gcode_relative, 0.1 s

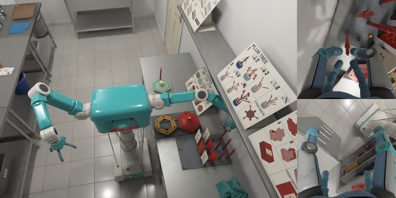R 293 -385 1284, 0 0 -100, 0 100 0, 126, tips 0 -73 123, 72 0 123, 0 72 123, -72 0 123. L 234 816 1078, 1 0 -100, 94 -35 1, 26, tips 0 20 123, 19 0 123, 0 -20 123, -19 0 123. Base. Camera 832 71 2451, -58 10 -81, 16 99 0

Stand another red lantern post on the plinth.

T2 G91 G1 X0.5 Y-0.3 Z-15.8 A0.0 B0.0 C0.0 S26.4
